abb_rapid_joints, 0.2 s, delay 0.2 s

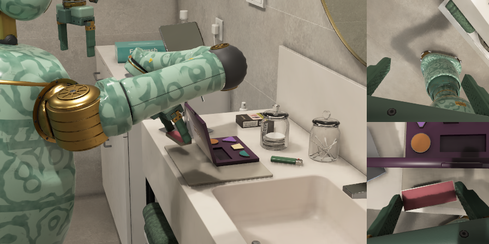R joints 113 23 -102 113 -141 105 76, 510 -82 65, 42 -13 -90, -30 -95 0, 81. L joints 136 50 -97 104 164 -130 103, 453 247 243, 0 0 -100, 0 -100 0, 110. Torso joints 257. Base. Camera -527 -1088 603, 68 65 -33, 69 -73 0
T_ROB_R: MoveAbsJ [113.3,22.9,-102.4,112.8,-140.7,104.6,75.8], vmax, fine, tool0;
T_ROB_R: g_MoveTo 81.1;
T_ROB_L: MoveAbsJ [136.0,50.0,-97.4,104.1,163.5,-129.8,102.7], vmax, fine, tool0;
T_ROB_L: g_MoveTo 110.0;
Set_torso [256.7];
Set_base [0.0,0.0,0.0];

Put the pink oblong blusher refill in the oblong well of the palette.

T_ROB_R: MoveAbsJ [123.5,27.1,-95.7,117.5,-130.8,109.0,65.3], vmax, fine, tool0;
T_ROB_R: g_MoveTo 77.8;
T_ROB_L: MoveAbsJ [136.0,49.9,-97.4,104.1,163.5,-129.8,102.8], vmax, fine, tool0;
Set_base [0.0,0.1,0.0];
